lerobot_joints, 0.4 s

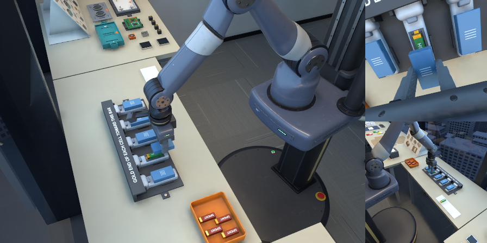R joints 12 51 86 0 44 0, 519 -99 69, -1 0 -100, -20 -98 0, 34. Torso joints 529. Base. Camera 863 532 933, -38 -57 -73, -83 55 0
{"j1.pos": 12.2, "j2.pos": 50.8, "j3.pos": 85.9, "j4.pos": -0.1, "j5.pos": 43.9, "j6.pos": -0.3, "grip.pos": 31, "t1.pos": 529.5, "forward.pos": 0.0, "left.pos": 0.0, "turn_left.pos": 0.0}

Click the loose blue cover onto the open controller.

{"j1.pos": 12.1, "j2.pos": 54.7, "j3.pos": 79.0, "j4.pos": -0.1, "j5.pos": 46.7, "j6.pos": -0.3, "grip.pos": 22, "t1.pos": 529.6, "forward.pos": 0.1, "left.pos": 0.1, "turn_left.pos": 0.0}
